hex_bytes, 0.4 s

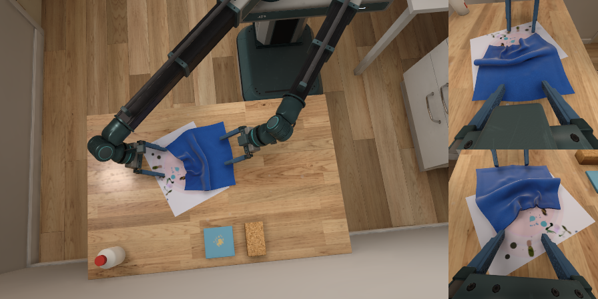R -220 1156 207, 63 78 -4, -6 0 -100, 80. L 7 1142 246, -69 71 -14, -20 0 98, 80. Camera 1172, 0 98 21, 100 0 0

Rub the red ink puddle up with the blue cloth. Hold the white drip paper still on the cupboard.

8058068068018007FF0006ED7B07A380074980D000
